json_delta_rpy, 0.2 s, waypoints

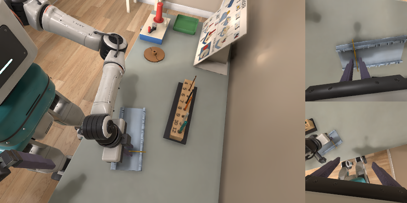R 280 -221 254, 4 9 -99, -52 -85 -10, 128. L 465 -47 37, 24 4 -97, -15 99 0, 21. Base. Camera 542 -174 678, -4 49 -87, 98 20 7

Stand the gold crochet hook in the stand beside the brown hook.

{"right": {"position": {"x": -0.1, "y": 0.3, "z": 0.1}}, "left": {"position": {"x": 0.0, "y": 0.0, "z": -10.0}, "rotation": {"roll": -0.1, "pitch": -0.1, "yaw": 0.0}}, "base": {"forward": -0.1, "left": 0.0, "turn_left": 0.0}}
